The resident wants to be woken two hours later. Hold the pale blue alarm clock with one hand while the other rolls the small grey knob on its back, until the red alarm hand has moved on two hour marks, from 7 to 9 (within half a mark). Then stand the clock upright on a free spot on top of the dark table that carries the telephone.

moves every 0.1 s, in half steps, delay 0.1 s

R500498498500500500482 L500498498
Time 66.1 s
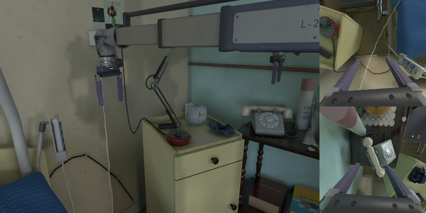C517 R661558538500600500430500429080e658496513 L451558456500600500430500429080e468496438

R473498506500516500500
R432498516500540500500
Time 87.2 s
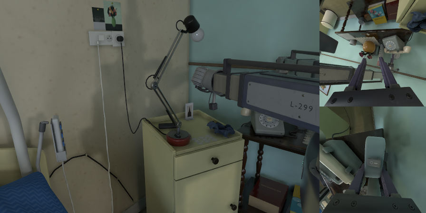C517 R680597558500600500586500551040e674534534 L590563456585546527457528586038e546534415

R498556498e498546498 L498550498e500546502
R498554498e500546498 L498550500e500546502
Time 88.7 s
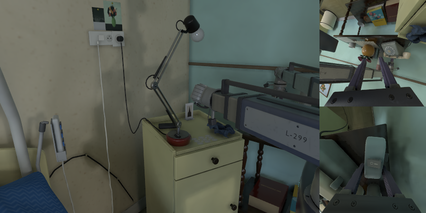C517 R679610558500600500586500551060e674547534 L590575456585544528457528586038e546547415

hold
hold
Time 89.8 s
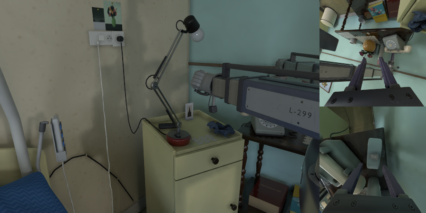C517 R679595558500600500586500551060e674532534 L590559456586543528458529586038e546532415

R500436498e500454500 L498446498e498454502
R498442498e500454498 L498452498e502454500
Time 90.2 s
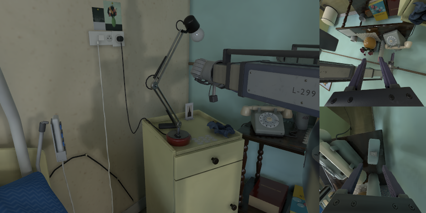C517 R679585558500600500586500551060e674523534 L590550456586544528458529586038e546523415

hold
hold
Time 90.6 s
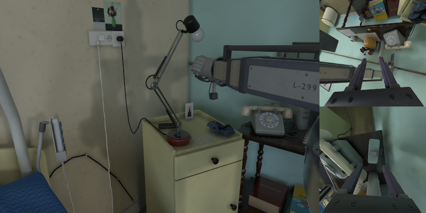C517 R679585558500600500586500551060e674522534 L590550456585544528457528586038e546522415

hold
hold
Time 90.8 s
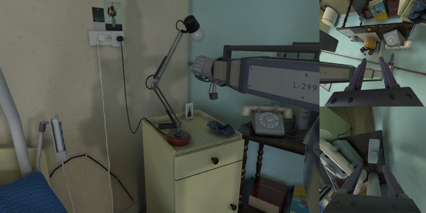C517 R679585558500600500586500551060e674522534 L590550456585544528457528586038e546522415

hold
hold
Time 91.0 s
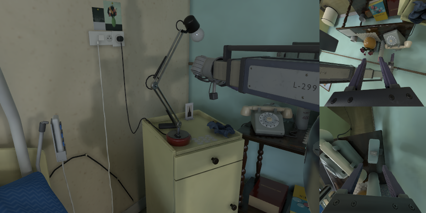C517 R679585558500600500586500551060e674522534 L590550456585544528457528586038e546522415

hold
hold
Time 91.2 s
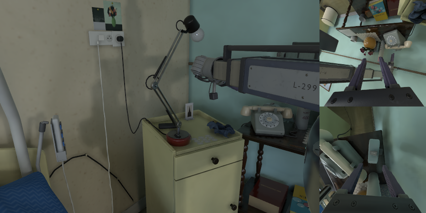C517 R679585558500600500586500551060e674522534 L590550456585544528457528586038e546522415

done
